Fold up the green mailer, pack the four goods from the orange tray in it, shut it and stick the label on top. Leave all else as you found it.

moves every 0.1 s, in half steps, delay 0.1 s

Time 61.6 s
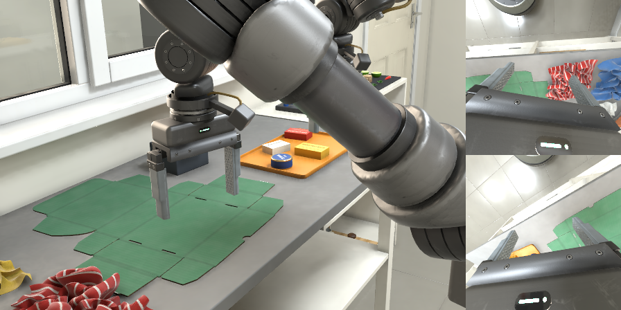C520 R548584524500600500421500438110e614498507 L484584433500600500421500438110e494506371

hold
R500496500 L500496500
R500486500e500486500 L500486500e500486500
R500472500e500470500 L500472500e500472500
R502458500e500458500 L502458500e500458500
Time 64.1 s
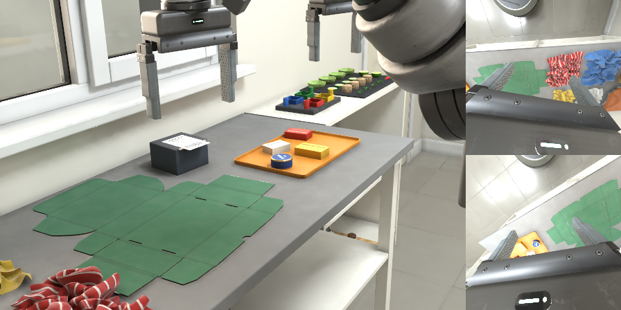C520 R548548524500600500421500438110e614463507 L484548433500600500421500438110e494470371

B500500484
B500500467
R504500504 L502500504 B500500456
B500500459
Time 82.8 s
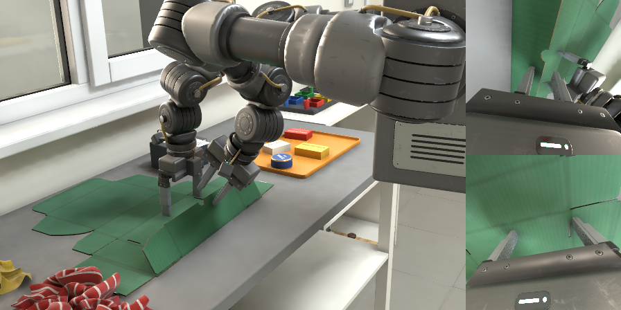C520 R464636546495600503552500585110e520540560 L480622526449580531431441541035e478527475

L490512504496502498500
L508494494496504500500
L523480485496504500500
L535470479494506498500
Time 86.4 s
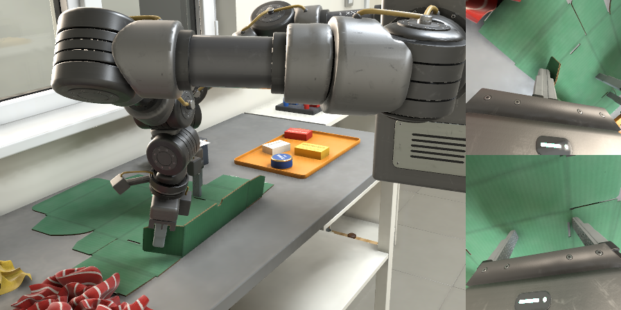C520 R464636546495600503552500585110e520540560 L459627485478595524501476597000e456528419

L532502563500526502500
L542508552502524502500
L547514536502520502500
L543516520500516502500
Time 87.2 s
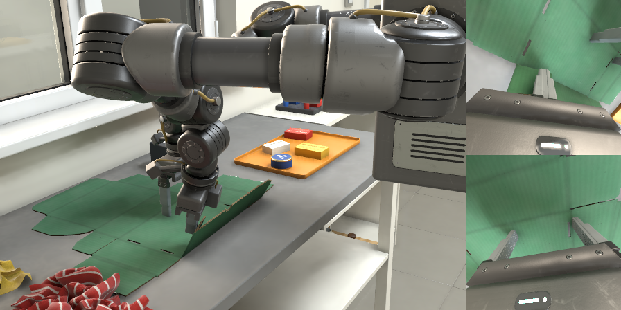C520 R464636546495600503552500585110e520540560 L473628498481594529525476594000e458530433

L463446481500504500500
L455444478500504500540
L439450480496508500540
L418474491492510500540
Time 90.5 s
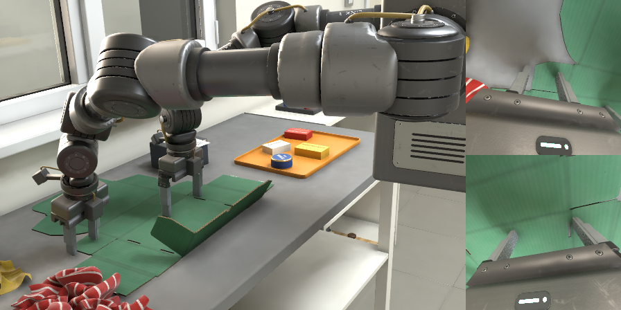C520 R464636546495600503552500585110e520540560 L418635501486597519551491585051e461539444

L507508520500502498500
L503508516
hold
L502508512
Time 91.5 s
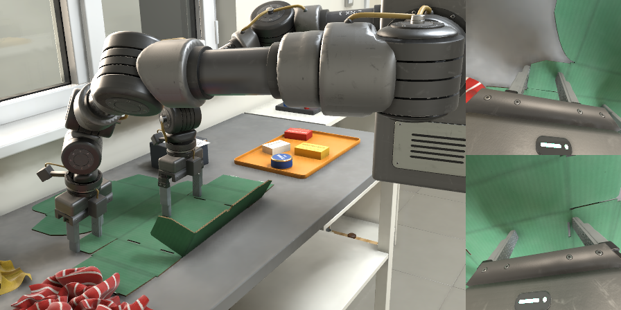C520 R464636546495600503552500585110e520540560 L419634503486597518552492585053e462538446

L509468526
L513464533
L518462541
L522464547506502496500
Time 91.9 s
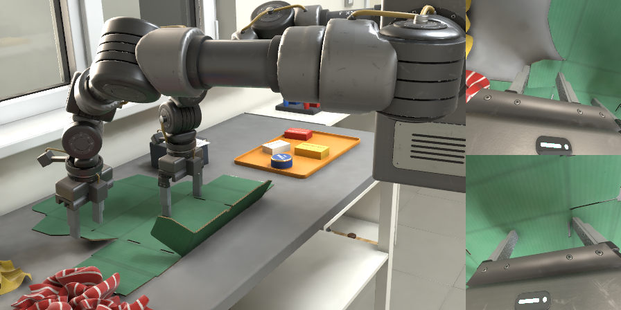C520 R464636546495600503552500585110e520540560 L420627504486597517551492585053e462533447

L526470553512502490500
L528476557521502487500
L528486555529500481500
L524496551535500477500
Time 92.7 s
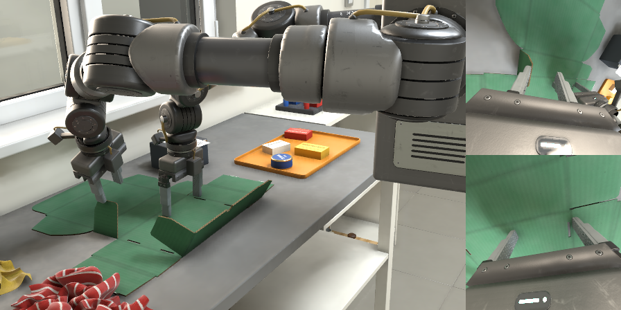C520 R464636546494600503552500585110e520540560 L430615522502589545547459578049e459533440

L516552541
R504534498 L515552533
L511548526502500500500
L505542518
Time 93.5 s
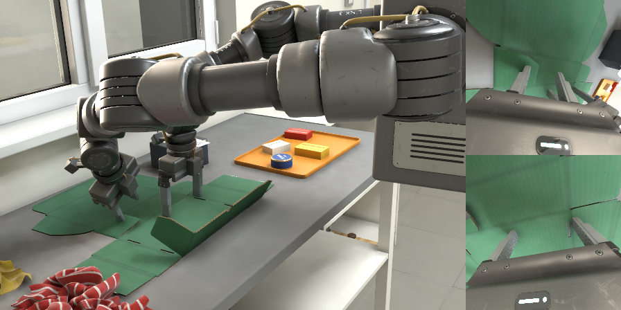C520 R464636546495600503552500585110e520540560 L436629531507585553545450574050e462546445

L481470479488500506500
L473454469482500511500
R504530500 L473450465477500513500
R502510500 L477450467473500515500
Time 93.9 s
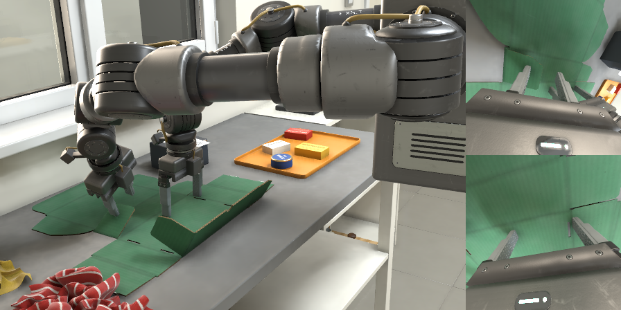C520 R464636546495600503552500585110e520540560 L433624526503589546547458578050e461539444

R504488504500500500460 L485456471469500517540
R514460513502500504460 L521468477469500517500
R529432519506500510460 L563480478471500517500e513448523
R549416524509500514460 L595494482477500513500e511462518
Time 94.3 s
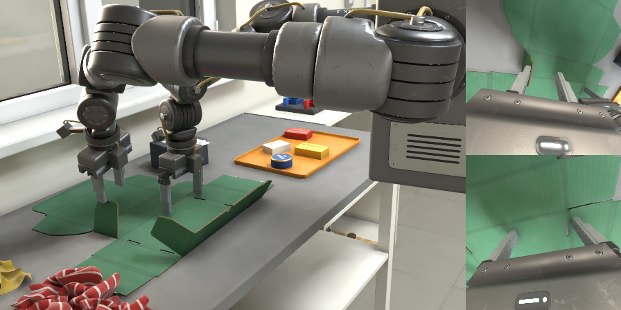C520 R465633547494600503552500585107e521536564 L431615520493596528550479584052e462527447

R563414524511500516460 L605508486482500511500e511480520
R578436513509500514460 L600526492486500509500e513498529
R592462495508500512460 L588540493486502507500e517510539
R603492480506500508460e529478537 L556562496e513532534
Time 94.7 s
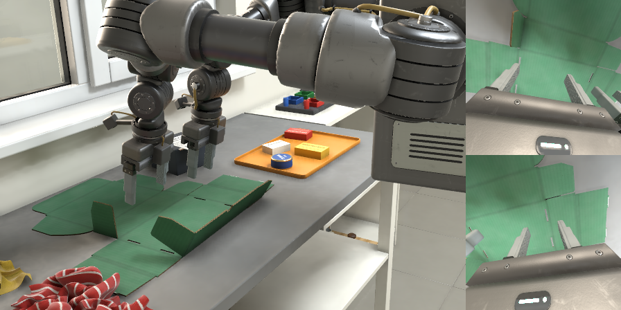C520 R477617551483598510552500585049e530522580 L452616517484598515552496586090e465522452

R607510470504500506466e513494517 L526576497
R607520464504500504500e502504504 L508574498
R607522462504500504500e492512492 L500560498
R605524464504500504500e477500467 L500540500
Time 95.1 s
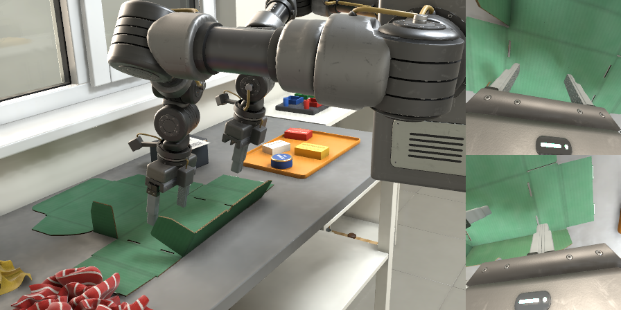C520 R499617546477596514552500585000e534520585 L459629517482598511552500585090e466530457

R597528470502500504500e470496453 L502526500
R563542484500500504500e477522469 L500516500
R524560503498500502500e496560506 L500518498
R487562524496500502500e522576547 L498520500
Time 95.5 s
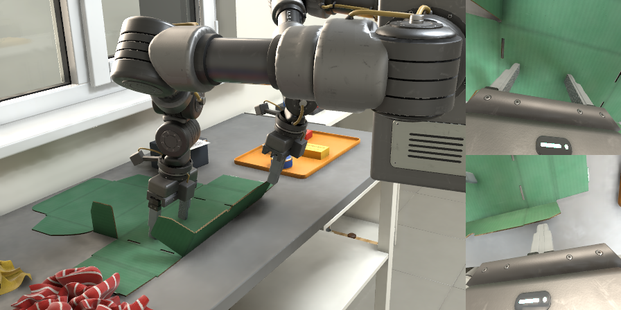C520 R517623540473595515552501585000e529521579 L459636517482598511552500585090e467535458

R465548539494500504500e542560566 L500524500
R452518544492500506500e551528570 L500526500
R444490542490500506500e552500564
R437474528488500508500e542484548
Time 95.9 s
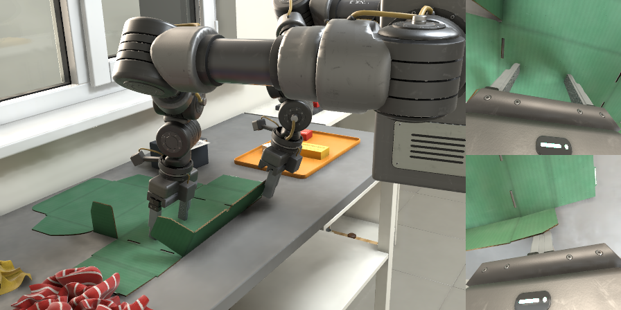C520 R513632546470595512552506585000e536533590 L459636517482598511552500585090e467535458

R434472510486500507500
R430474487484500509500
R433482467484500509500
R446492452486500509500
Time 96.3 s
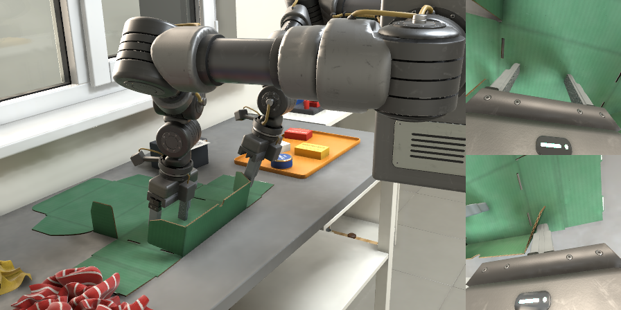C520 R500626548465594503551517584000e543531597 L459636517482598511552500585090e467535458

R458502440486500509500
R476512437486500507500
R492518442488500508500
R504520450
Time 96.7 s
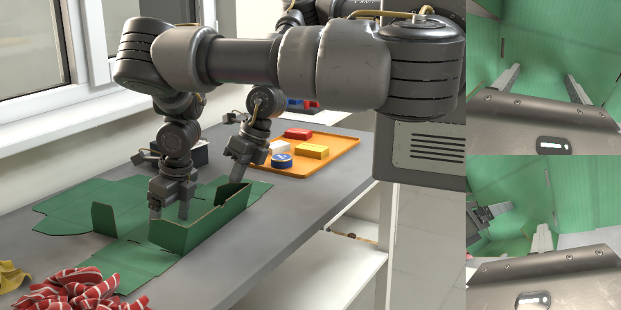C520 R492625537460591493550528582000e540535594 L459636517482598511552500585090e467535458

R509516464496500504500e487516483
R504496492496500502500e502494502
R501472520
R503450538498500500500
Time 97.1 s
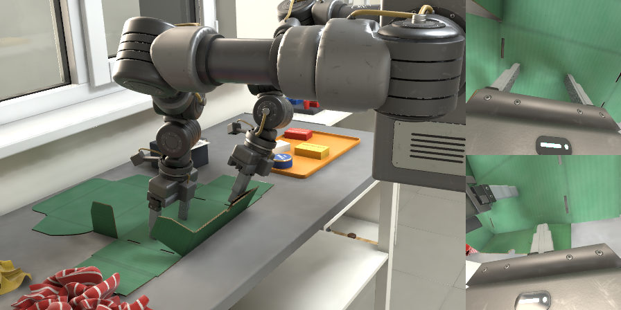C520 R494627529457590490549533581000e538538591 L459636517482598511552500585090e467535458

R508442542498498500540
R500446552500498496540
R485460568504500492540
R461490581506500488540
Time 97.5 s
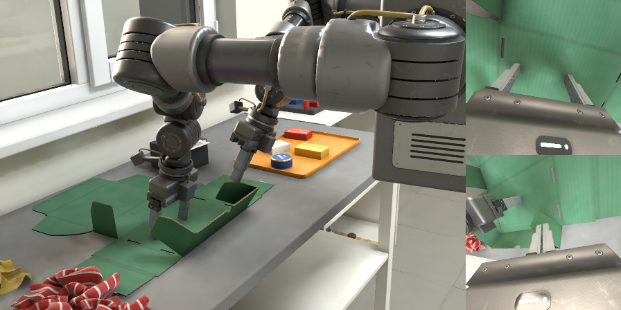C520 R495616538457590489549533581009e545528598 L459636517482598511552500585090e467535458

R439516590509498486527e506490504
R428530593511498486500
R427528591511498486500
R429530589511500486500
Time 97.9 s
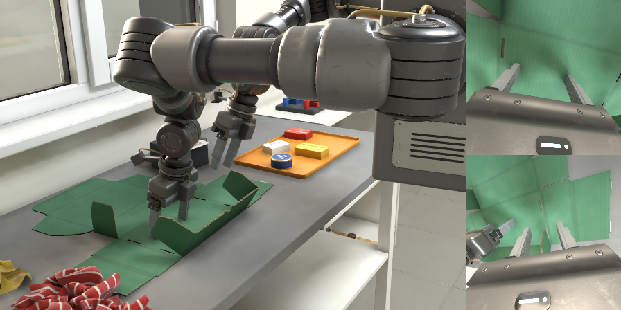C520 R485616555465594494550524583050e547526600 L459636517482598511552500585090e467535458

R429530589511500486500
R435534580511500486500
R445538566508498488500
R464550543
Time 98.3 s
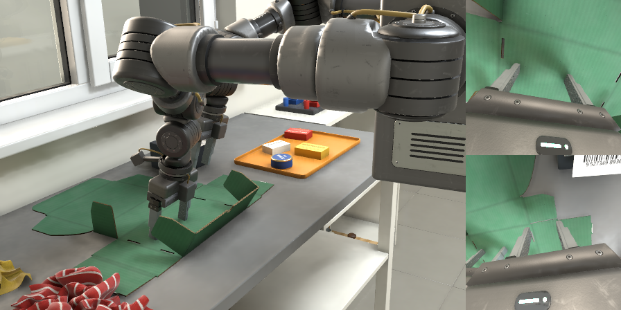C520 R471622573475597500552513585050e540529593 L459636517482598511552500585090e467535458

R481556521504500498500
R494552508
R496538502
R498522502
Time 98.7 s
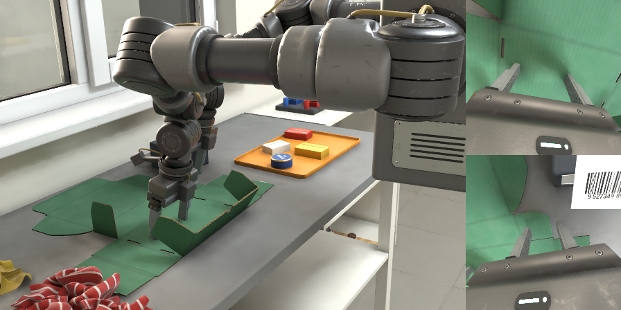C520 R467632578478597503551509585050e535536588 L459636517482598511552500585090e467535458

R496510502
hold
hold
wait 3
R494506504
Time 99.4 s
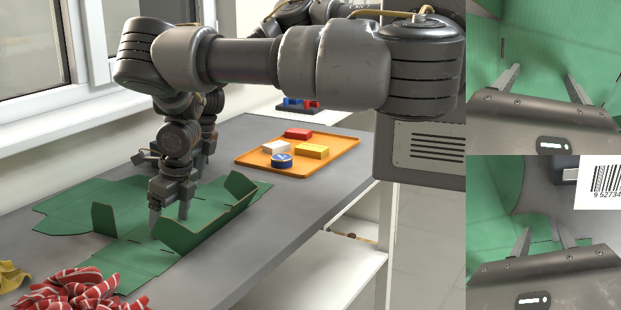C520 R467634578477597503552509585050e535537588 L459636517482598511552500585090e467535458

R492508504
hold
hold
hold
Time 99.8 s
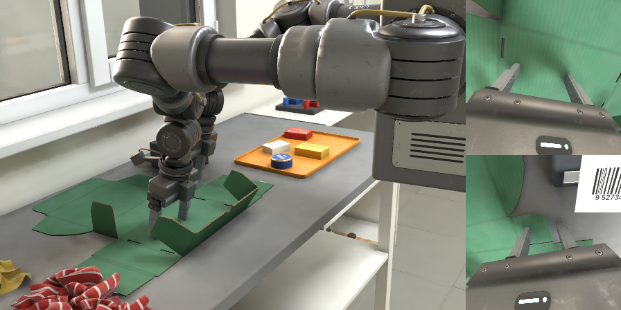C520 R466635578477597503552509585050e535538587 L459636517482598511552500585090e467535458

R494508498
R490512492
R488512488
R486506487
R487506485
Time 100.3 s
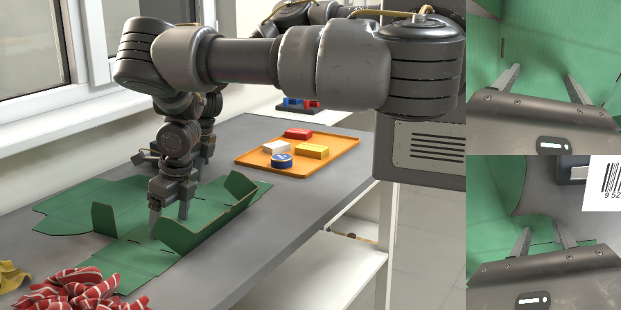C520 R466636577477597504552509585051e534539586 L459636517482598511552500585090e467535458

R487506485
hold
hold
hold
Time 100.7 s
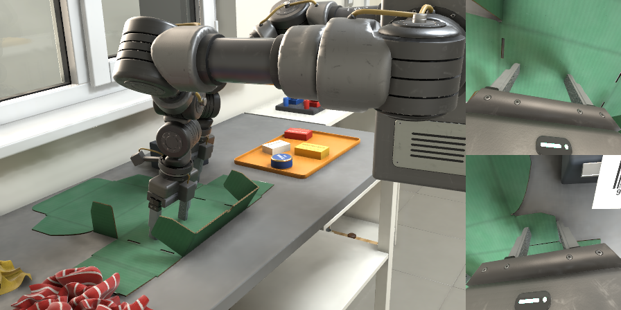C520 R465636576478597505552508585053e532539584 L459636517482598511552500585090e466535458

R488496488 L500526500
R488486488
R487476485
R487472485e498474498
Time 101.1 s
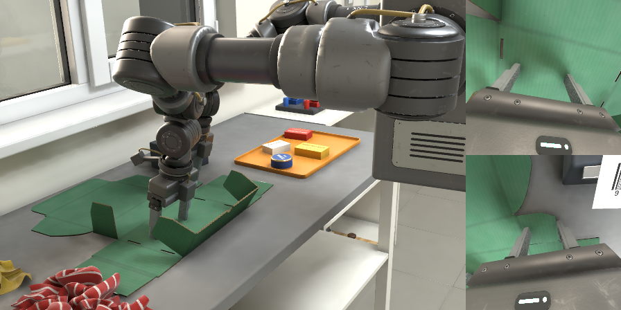C520 R464634575478597505552508585053e532538584 L460636517482598511552500585089e466535458

R485468479 L498526500
R481464473
R477462467494500502500
R474462459492500504500
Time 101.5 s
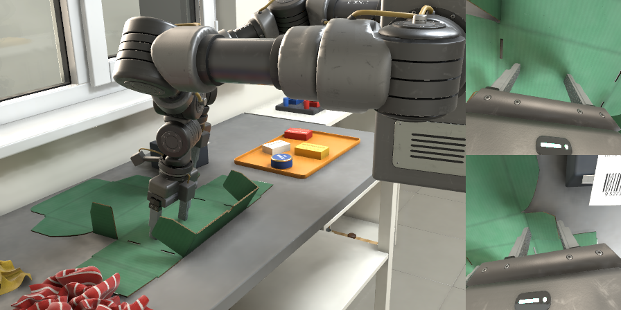C520 R463626573478597505552507585053e531532583 L460636517482598511552500585089e467535458

R470468453488498508500
R466474447480498511500
R466484449471500515500
R468494455465500519500
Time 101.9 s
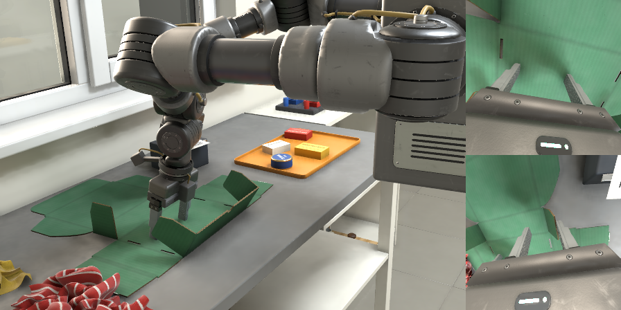C520 R458617564472596497551518584051e531528582 L460636517482598511552500585089e467535458

R473506461463500521500
R473516463463498521500
R473534463469498515500
R475552465480500509500
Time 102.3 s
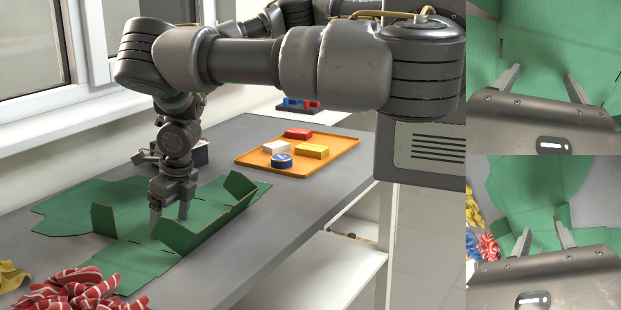C520 R453615556460588475546543578050e536533590 L460636517482598511552500585089e467535458

R471552467
R477550471
R481548477
R486540487
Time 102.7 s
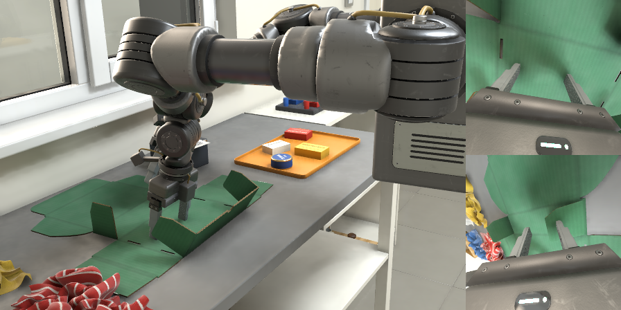C520 R449626549457585469545549574050e534543587 L460636517482598511552500585089e467535458

R496516504508500494500
R507492518521500487500
R511478528527500483500
R513480533529500481485
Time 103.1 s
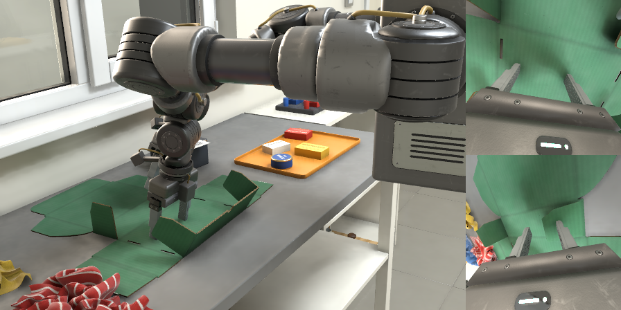C520 R449627550462590478547540579050e531543582 L460636517482598511552500585089e467535458

R513486538525498477500
R512492540519498471500
R512500544515498467500
R512506544513498466500
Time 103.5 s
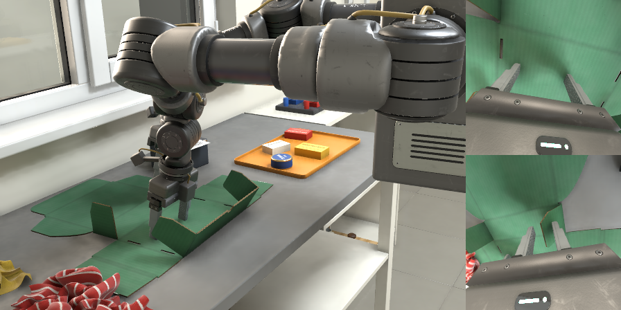C520 R453623557478597492551518584035e526535574 L460636517482598511552500585089e467535458

R512510542511498468500
R511508538509498472500e466542387
R501500524507498482500e479534417
Re489516462
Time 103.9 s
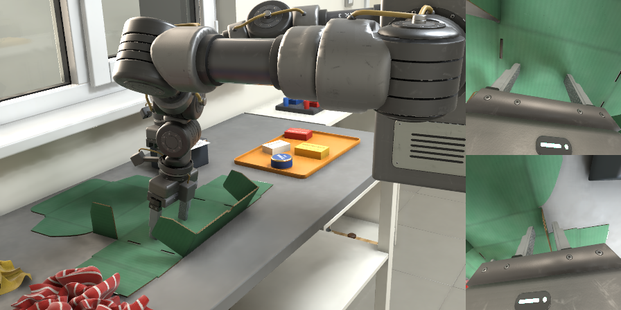C520 R456624566498600499552501585035e518539554 L460636517482598511552500585089e467535458

hold
R498506504500500500465
hold
hold
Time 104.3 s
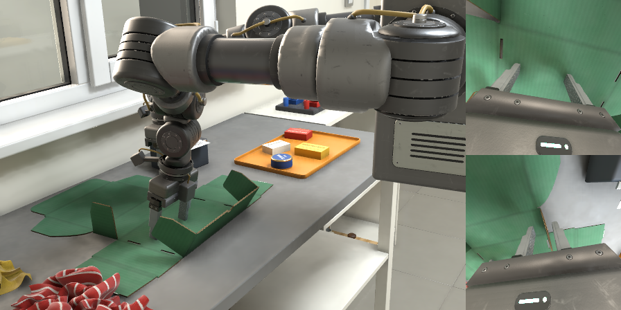C520 R456624566500600500552500586029e517541549 L460636517482598511552500585089e467535458

hold
hold
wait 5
R496506504
hold
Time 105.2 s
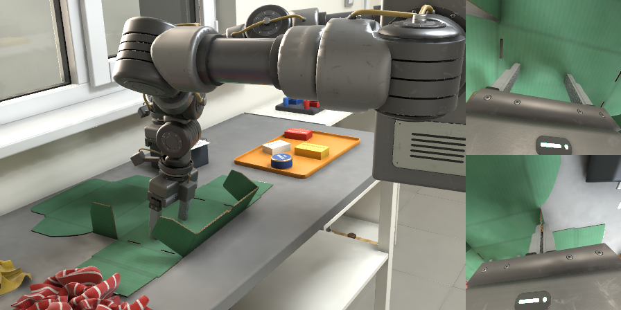C520 R456624566499600500551500586003e517541550 L460636517482598511552500585089e467535458

hold
R508506502502502502500
R520500497504502504500
R528492491506500504500
R537490483506498506500
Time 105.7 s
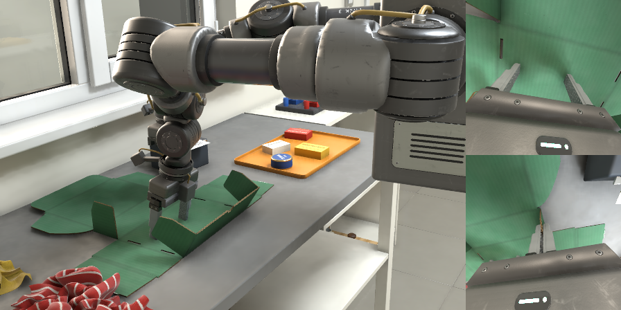C520 R457623565495600503552500585003e519537557 L460636517482598511553500585089e467535458

R541490478506498508500
R545496474506498508500
R545504472504498506500e526484547
R545512472506496504500e521492535
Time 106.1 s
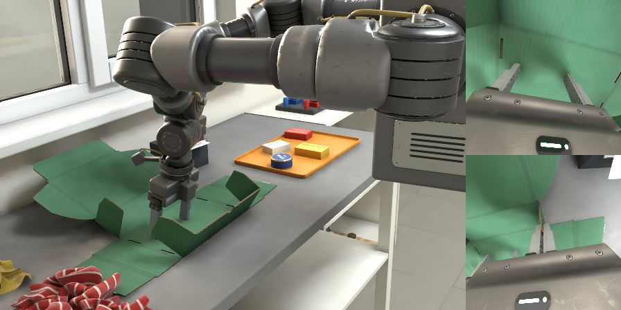C520 R465620561485599508553501585003e526531575 L460636517483598511553500585089e467535458

R545522472506496504500e515504525
R543530472506496504500 L494526500500496500500
R539538475506498504500
R533548479504498502500
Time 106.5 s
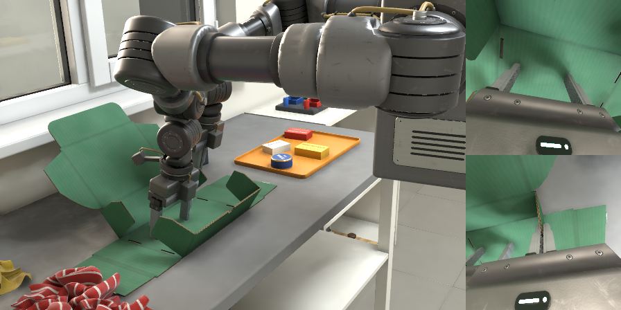C520 R473621556477596513553501585003e531530582 L460636517482598511553500585089e467535458

R525554485
R514558493496498492500
R506560498494498488500
R498556502494498490500 L494526500
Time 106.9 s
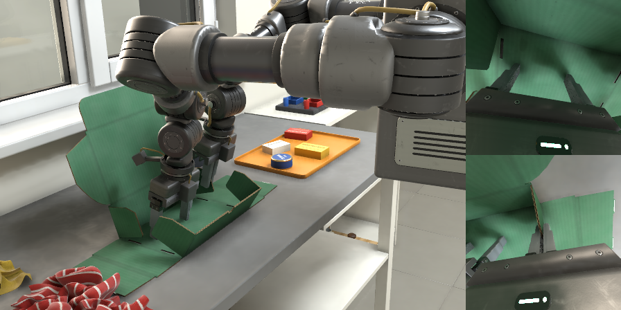C520 R478628553476596514552501585003e531534583 L460636517482598512553500585089e467535458

R494556506496500492500
R492552506496500492500e498538494
R492550508496500492500
hold
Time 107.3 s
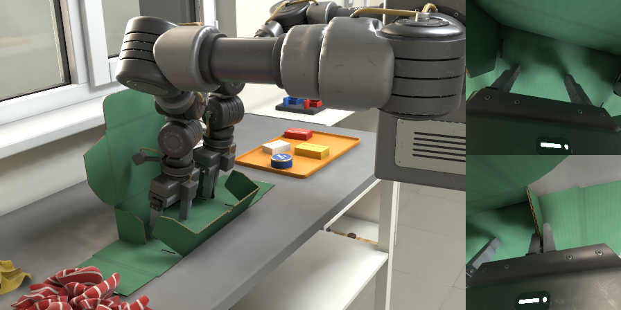C520 R479634552480597512552500585003e531539582 L460636517481598512552500585090e467535458

R492528508
hold
hold
L496522496
L498504496
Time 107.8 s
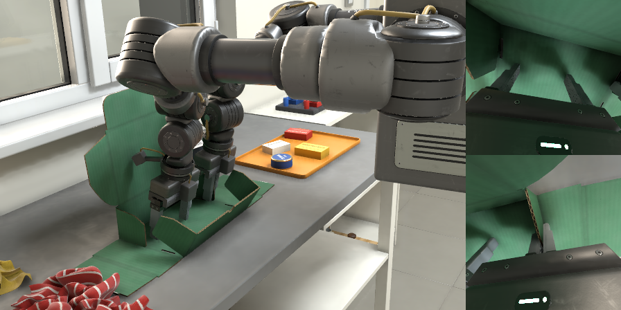C520 R479635552480597512552500586003e531541582 L460636517481598512552500585090e467535458

L500482494498500498460
L498454490502500502500
L495432484504500506500
L485426465506500510500
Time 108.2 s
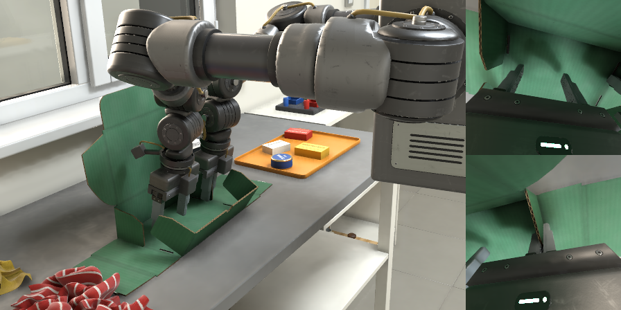C520 R478635553481598511552500585003e531541582 L460629515480597512552500586068e466532456

L472434447509500514500
L459460430511500518500
L453490428511500518500e475484417
L456520452511500520500
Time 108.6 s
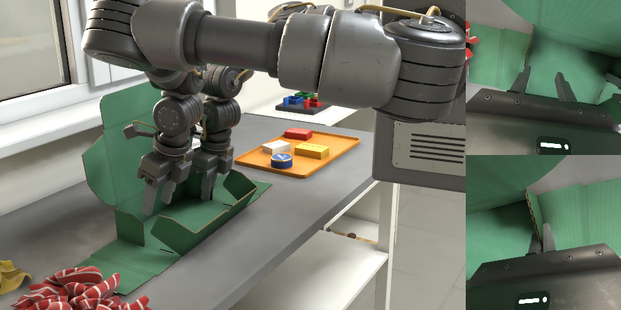C520 R478636553481598511552500586003e531541582 L455618503469593519552500586050e461521442

L461540481513500521495
L472550501511500518500
L478546507507500514500
L488540508504500508500
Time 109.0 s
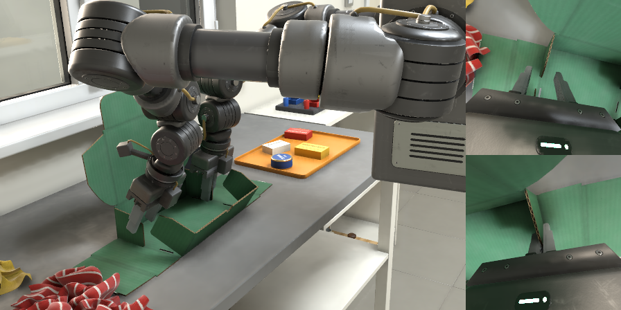C520 R478636553481598512552500585003e531541582 L448625499457586526552500586045e458527434

L492534506502500504495
L486526511
L477528515500500500490
L467532521
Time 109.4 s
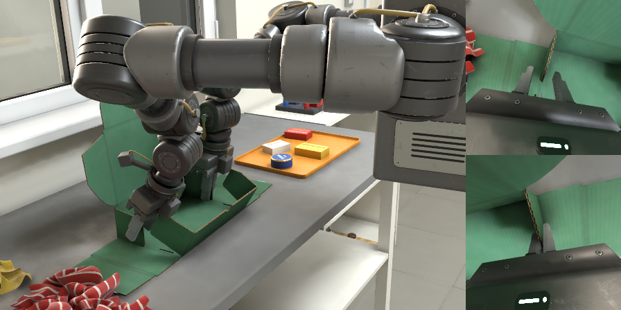C520 R478635553481598511552500586003e531541581 L447629500455585527552500585033e458532435

L463538525
L463540525
L467544523504498504470
L481540513
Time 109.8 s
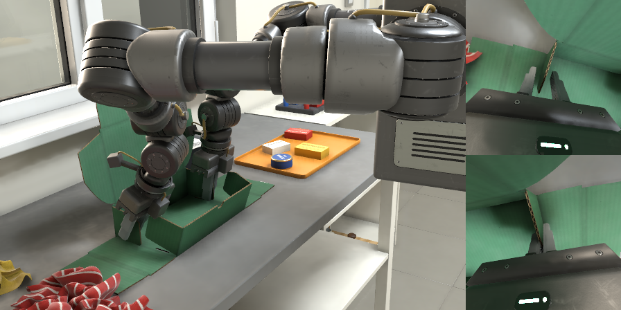C520 R479636553482598511552500585003e531541582 L440631504457587526552500585023e458534437

L492528506
R496520502500502500500 L498520500
hold
R498520502 L500522500
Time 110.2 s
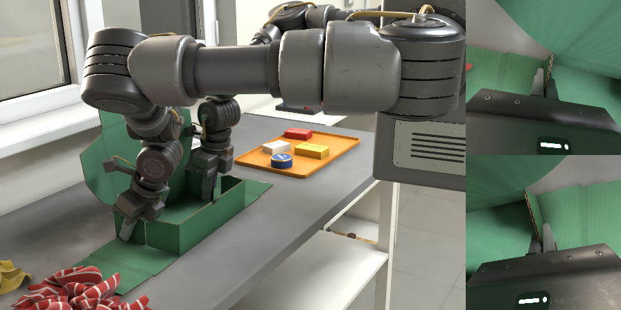C520 R478636553482598511551500586003e531541582 L439634505458587526552500586003e459536438

L500524500
hold
hold
R498512502500502500522 L496520502
R498506502 L492518504
